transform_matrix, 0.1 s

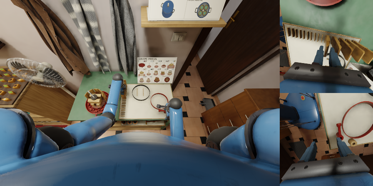R 321 -218 176, 0 0 -100, 100 -3 0, 67. L 546 169 145, 0 0 -100, 100 2 0, 22. Base. Head 0 61. Camera 96 0 936, 49 0 -87, 0 -100 0
right matrix: 0.025 1.000 0.001 0.321 1.000 -0.025 0.004 -0.218 0.004 0.001 -1.000 0.176; gripper: 0.067
left matrix: -0.018 1.000 -0.001 0.546 1.000 0.018 0.001 0.169 0.001 -0.001 -1.000 0.145; gripper: 0.022
base: 0.000 0.000 0.000
head: 0.001 1.060

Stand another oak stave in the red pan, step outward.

right matrix: 0.025 1.000 0.001 0.321 1.000 -0.025 0.004 -0.219 0.004 0.001 -1.000 0.176
left matrix: -0.018 1.000 0.001 0.546 1.000 0.018 0.000 0.169 0.000 0.001 -1.000 0.138
